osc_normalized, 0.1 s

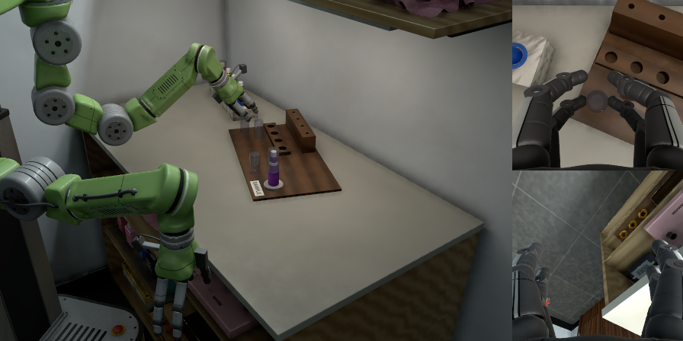R 581 -236 840, 0 0 -100, 0 100 0, 126, tips 18 -74 147, 18 74 147, -18 74 147, -18 -74 147. L 465 552 879, 39 45 -80, 75 -66 0, 23, tips 18 19 147, 18 -20 147, -18 -21 147, -18 21 147. Base. Camera 920 -890 1556, -25 83 -51, 96 28 -1

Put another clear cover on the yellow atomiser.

[0.000, 0.000, 0.000, 0.000, 0.000, 0.000, -1.00, 0.000, 0.000, 0.000, 0.000, 0.000, 0.000, 0.000, 0.000, 0.000, 0.000, 0.000, 0.000, 0.000, 0.000, 0.000, 0.000, 0.000, 0.000, 0.82, 0.000, -0.023, -0.006, 0.000, 0.034, -0.012, 0.000, 0.035, -0.011, 0.000, -0.035, -0.011, 0.000, 0.000, 0.000]
